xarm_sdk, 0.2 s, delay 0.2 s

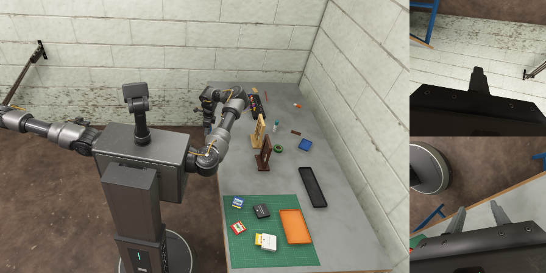R 587 -197 141, 0 0 -100, 100 -2 0, 56. L 446 510 187, 87 1 -49, -1 100 0, 0. Base. Camera -695 -326 1331, 71 8 -69, 17 -98 6
right.set_servo_cartesian([587.1, -197.1, 141.0, -179.8, 0.2, 88.6])
right.set_gripper_position(436)
left.set_servo_cartesian([446.1, 510.2, 187.5, 179.6, 60.7, 180.0])
left.set_gripper_position(0)
base.move(0.0, 0.0, 0.0)

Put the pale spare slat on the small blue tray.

right.set_servo_cartesian([587.3, -198.6, 140.9, -179.8, 0.1, 88.6])
left.set_servo_cartesian([446.7, 508.7, 187.4, 179.5, 60.7, 179.9])
left.set_gripper_position(2)
base.move(6.3, 0.1, 0.5)
